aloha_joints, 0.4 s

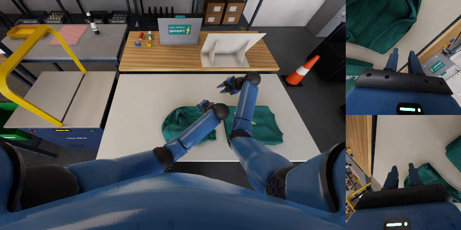R joints 19 30 79 29 -87 -149, 677 -315 186, 46 35 -82, -58 -58 -57, 30. L joints -53 29 77 -36 -93 -3, 525 -161 184, 58 20 -79, 58 58 58, 30. Torso joints 736. Base. Head 0 60. Camera 96 -2 846, 50 0 -86, 0 -100 0
[-0.927, 0.515, 1.351, -0.628, -1.616, -0.056, 0.31, 0.340, 0.517, 1.374, 0.500, -1.522, -2.601, 0.32, 0.736, 0.000, 0.000, 0.000, 0.002, 1.045]

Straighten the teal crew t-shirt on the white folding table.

[-0.928, 0.487, 1.393, -0.609, -1.661, 0.010, 0.53, 0.324, 0.504, 1.389, 0.468, -1.527, -2.562, 0.27, 0.736, 0.000, 0.000, 0.000, 0.002, 1.046]
